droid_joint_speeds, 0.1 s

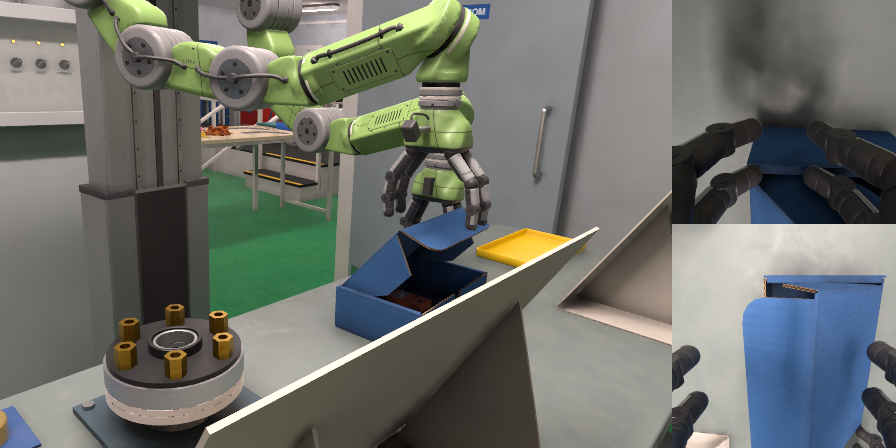R joints -18 40 29 41 126 139 -37, 645 -22 1081, 5 0 -100, -100 -2 -5, 114, tips 19 -65 146, 18 65 147, -18 66 147, -18 -65 147. L joints -2 9 37 63 132 138 -48, 556 159 964, 0 -7 -100, 100 1 0, 30, tips 18 23 146, 18 -23 147, -18 -24 147, -18 23 147. Torso joints 824. Base. Camera 985 -712 1269, -58 77 -27, 79 61 5

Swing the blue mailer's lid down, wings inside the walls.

[0.02, 0.02, -0.13, 0.03, 0.09, -0.13, 0.13, 0.12, 0.000, 0.000, 0.000, 0.000, 0.000, 0.000, 0.000, 0.000, 0.000, 0.000, 0.000, 0.000, 0.06, 0.21, -0.16, -0.12, 0.24, -0.13, 0.01, 0.76, 0.000, 0.000, 0.000, 0.000, 0.000, 0.000, 0.000, 0.000, 0.000, 0.000, 0.000, 0.000, 0.000, 0.000, 0.000, 0.00]
